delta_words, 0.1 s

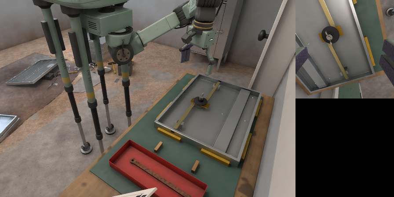R 187 352 652, 0 100 -1, -56 1 83, 114. Base. Camera 1346, 1 61 79, 100 -1 0

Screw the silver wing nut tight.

R left 8 up 8 away 7 tipaway 0 open 5 B500500500
